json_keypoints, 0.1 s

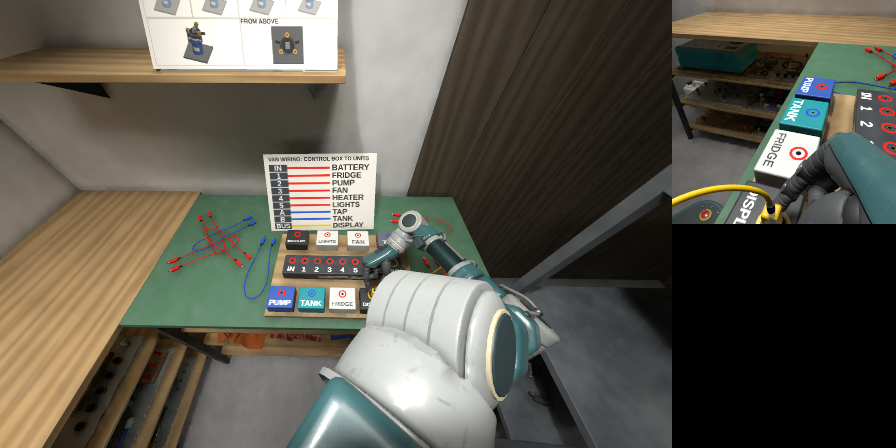R 179 -371 883, -33 52 -79, 81 58 5, 1, tips 17 35 124, 16 58 125, 7 45 63, -10 43 56, -22 42 51. Base. Head -54 49. Camera 96 -66 1521, 39 -53 -76, -80 -59 0
{"arm": {"points": [218.9, -433.9, 977.0, 170.5, -377.4, 882.2, 187.9, -365.0, 883.1], "thumb": [16.8, 35.1, 123.6], "index": [15.8, 58.2, 124.9], "middle": [6.6, 44.7, 62.9], "ring": [-10.1, 43.0, 55.8], "little": [-22.0, 41.8, 51.2]}, "base": [0.0, 0.0, 0.000], "head": [-0.935, 0.856]}

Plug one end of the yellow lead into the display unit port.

{"arm": {"points": [218.0, -433.2, 977.6, 169.8, -376.7, 882.8, 186.0, -365.1, 883.6], "thumb": [16.8, 43.1, 120.6], "index": [16.8, 49.2, 121.9], "middle": [6.6, 44.8, 62.9], "ring": [-10.2, 43.3, 55.6], "little": [-21.4, 41.2, 51.2]}, "base": [-0.1, 0.1, -0.001]}
